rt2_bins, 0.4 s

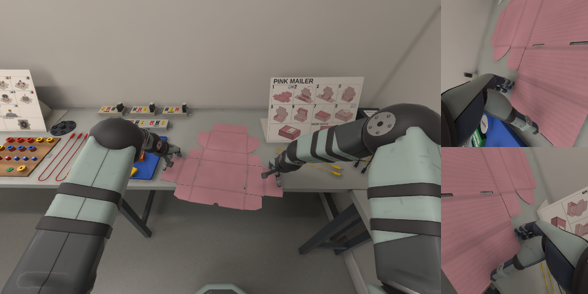R 556 -226 818, -13 -16 -98, 99 9 -15, 81, tips 13 -10 103, 18 89 104, 3 90 105, -11 90 102. L 627 211 818, -6 19 -98, -87 48 14, 81, tips 13 10 103, 18 -89 104, 4 -90 105, -11 -90 102. Base. Head 0 47. Camera 135 -1 1446, 68 0 -73, 0 -100 0

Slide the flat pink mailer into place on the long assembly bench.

0 130 123 128 128 128 154 0 128 128 128 128 128 128 128 128 128 128 128 128 100 129 129 129 128 145 0 128 128 128 128 128 128 128 128 128 128 128 128 128 128 128 128 128
